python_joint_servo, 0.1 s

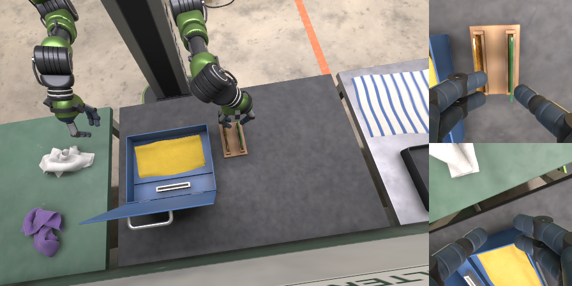R joints -15 -5 116 -25 -70 -144, 505 -154 166, 14 0 -99, -93 34 -13, 26, tips 0 -22 146, 12 21 146, -12 21 147. L joints 6 15 91 -38 -94 -109, 560 333 141, 0 -2 -100, 12 99 -2, 27, tips 0 22 145, 12 -21 146, -12 -21 146. Torso joints 766. Base. Camera 887 264 835, -36 -2 -93, 15 99 -7
right.servo_j([-0.270, -0.089, 2.025, -0.437, -1.219, -2.509])
right.gripper.move(0.026)
right.move_thumb(0.000, -0.022, 0.146)
right.move_index(0.012, 0.021, 0.146)
right.move_middle(-0.012, 0.021, 0.147)
left.servo_j([0.097, 0.253, 1.580, -0.664, -1.635, -1.904])
left.gripper.move(0.027)
left.move_thumb(0.000, 0.022, 0.145)
left.move_index(0.012, -0.021, 0.146)
left.move_middle(-0.012, -0.021, 0.146)
torso.move(0.766)
base.move(0.000, 0.000, 0.000)

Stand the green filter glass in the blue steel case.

right.servo_j([-0.264, -0.096, 2.034, -0.435, -1.222, -2.515])
right.move_index(0.012, 0.021, 0.147)
left.servo_j([0.119, 0.262, 1.570, -0.696, -1.689, -1.833])
left.move_index(0.012, -0.022, 0.147)
left.move_middle(-0.012, -0.021, 0.147)
